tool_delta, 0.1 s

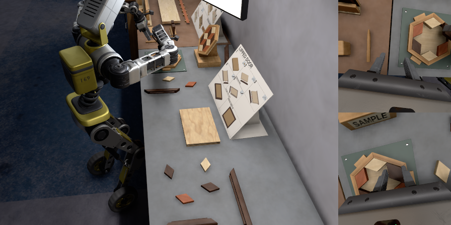R 16 1002 1549, 36 93 4, 11 0 -99, 37. L -128 954 1744, 42 91 -1, -2 1 -100, 51. Base. Camera 1897, 0 69 73, 100 0 0

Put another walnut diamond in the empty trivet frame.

R499500503499496500494 L500500500 B500500500
